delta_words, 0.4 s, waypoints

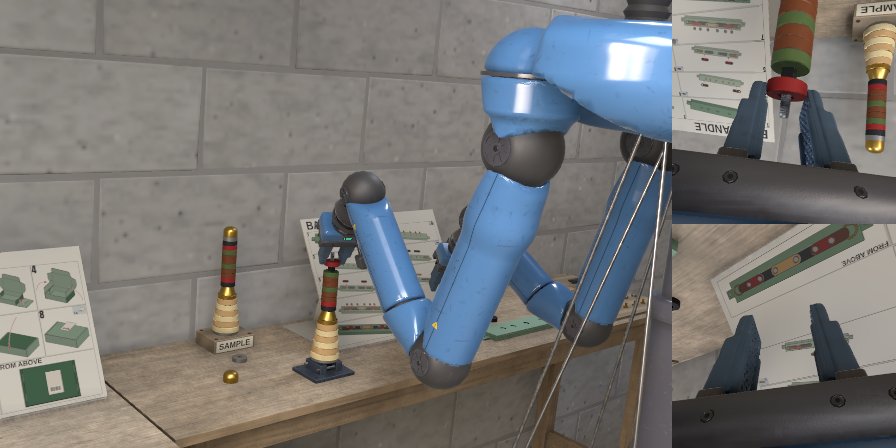R 291 494 1820, -16 81 57, -96 0 -26, 43. L 22 378 1542, -19 69 70, -97 0 -26, 30. Base. Camera 622, 2 20 98, 100 -8 0

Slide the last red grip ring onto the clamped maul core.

R right 0 L down 12 tipaway 0 open 13 B500500500
